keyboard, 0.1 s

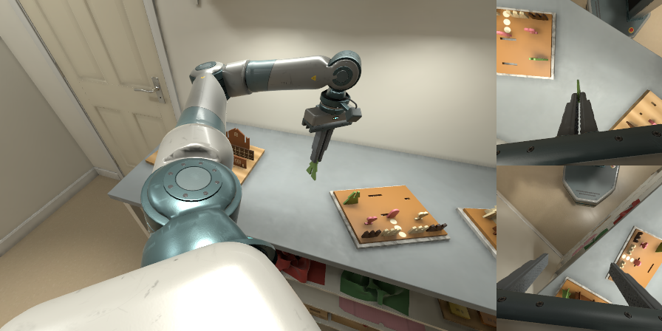R 519 305 87, 0 100 0, -36 0 93, 128. L 212 417 481, -1 100 0, -95 -1 -33, 5. Base. Head 69 43. Camera 605, 0 68 73, 100 0 0

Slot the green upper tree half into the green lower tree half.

L> d23 r2 s8 e2 x5
